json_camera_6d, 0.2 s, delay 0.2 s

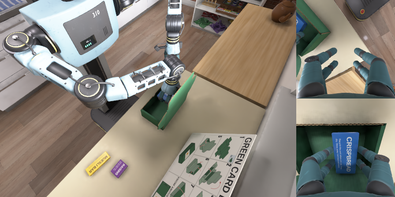R 107 -7 737, 5 52 85, 61 -69 39, 52, tips 18 -34 131, 19 34 131, -19 34 131, -19 -34 131. L 128 -191 806, 7 64 77, -20 -75 64, 39, tips 19 28 131, 19 -28 131, -19 -27 131, -19 28 131. Base. Camera 1443, -5 -53 -85
{"right": {"position": [0.107, -0.007, 0.737], "rotation": [-0.790, -0.500, 0.354, 0.611, -0.690, 0.389], "gripper": 0.052, "thumb": [0.018, -0.034, 0.131], "index": [0.019, 0.034, 0.131], "middle": [-0.019, 0.034, 0.131], "ring": [-0.019, -0.034, 0.131]}, "left": {"position": [0.128, -0.191, 0.806], "rotation": [-0.978, 0.199, -0.069, -0.197, -0.746, 0.637], "gripper": 0.039, "thumb": [0.019, 0.028, 0.131], "index": [0.019, -0.028, 0.131], "middle": [-0.019, -0.027, 0.131], "ring": [-0.019, 0.028, 0.131]}, "base": [0.000, 0.000, 0.000]}

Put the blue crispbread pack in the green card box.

{"right": {"position": [0.108, 0.017, 0.777], "rotation": [-0.786, -0.504, 0.358, 0.616, -0.686, 0.387], "gripper": 0.038, "thumb": [0.018, -0.032, 0.130], "index": [0.019, 0.030, 0.130], "middle": [-0.019, 0.030, 0.130], "ring": [-0.019, -0.030, 0.130]}, "left": {"position": [0.128, -0.191, 0.806], "rotation": [-0.978, 0.199, -0.069, -0.196, -0.745, 0.637], "gripper": 0.039, "thumb": [0.019, 0.028, 0.131], "index": [0.019, -0.028, 0.131], "middle": [-0.019, -0.028, 0.131], "ring": [-0.019, 0.028, 0.131]}, "base": [0.000, 0.000, 0.000]}
